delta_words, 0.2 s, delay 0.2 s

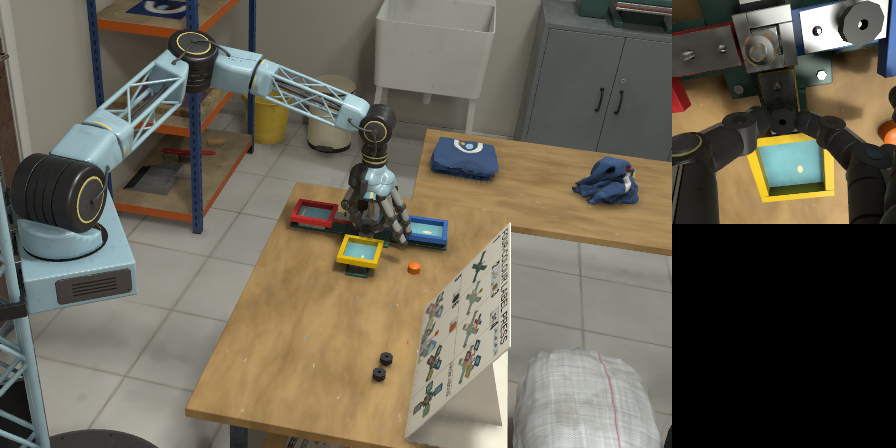R 152 1048 1733, 0 100 0, 92 0 -40, 19, tips 0 -24 175, 30 99 175, 0 19 177, -30 106 171. Base. Camera 1117, 4 52 85, 100 -7 0

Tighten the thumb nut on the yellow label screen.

R down 2 ccw 2 open 1t500499500i500501500m500501500r500502499 B500500500
